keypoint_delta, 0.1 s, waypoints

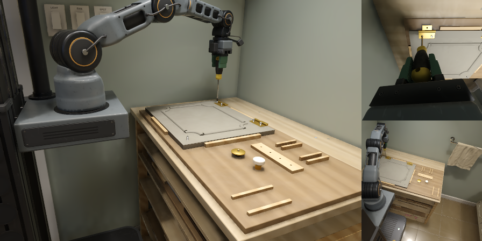R 172 153 1178, -1 100 -1, 55 0 -84, 33. Base. Camera 362, 0 33 94, 100 -1 0

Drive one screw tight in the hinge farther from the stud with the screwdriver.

R499501502528500475474500521 B500500500
